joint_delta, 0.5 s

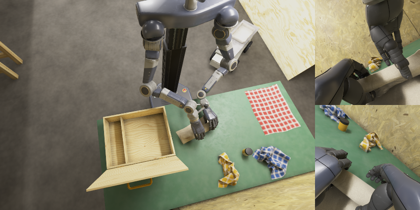R joints 20 36 -69 77 12 -56 42, 555 -4 896, 4 10 -99, 98 20 6, 75, tips 15 2 125, 21 92 126, 4 92 125, -13 92 122, -27 91 109. L joints 46 26 -110 75 -66 -58 116, 546 80 882, 69 -2 -72, -72 -13 -68, 29, tips 15 -25 124, 21 -69 125, 4 -69 125, -13 -63 122, -28 -66 109. Torso joints 695. Base. Camera 774 -347 2060, -38 9 -92, 23 97 0

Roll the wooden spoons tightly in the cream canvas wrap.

R494508499491515499496501t500500500i500500500m500500500r500500500l499502499 L500500500500500500500499t500498500i500501500r500500500l500499500
